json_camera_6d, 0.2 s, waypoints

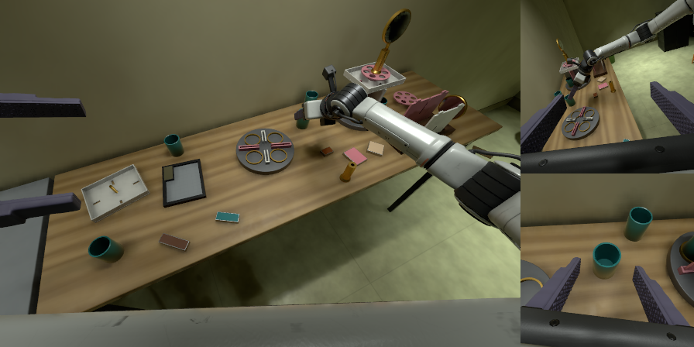R 171 -202 734, -11 -15 98, 99 -13 9, 80. L -227 -28 251, 90 -12 42, 31 85 -43, 128. Base. Camera 562, 0 -58 -81
{"right": {"position": [0.171, -0.202, 0.734], "rotation": [-0.114, -0.980, -0.166, 0.987, -0.131, 0.094], "gripper": 0.080}, "left": {"position": [-0.227, -0.028, 0.251], "rotation": [0.301, -0.521, -0.799, 0.313, 0.845, -0.433], "gripper": 0.128}, "base": [0.000, 0.000, 0.000]}

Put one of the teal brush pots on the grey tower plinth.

{"right": {"position": [0.167, -0.206, 0.757], "rotation": [-0.110, -0.979, -0.172, 0.988, -0.127, 0.088], "gripper": 0.080}, "left": {"position": [-0.227, -0.028, 0.252], "rotation": [0.301, -0.521, -0.799, 0.313, 0.845, -0.433], "gripper": 0.128}, "base": [0.000, 0.000, 0.000]}
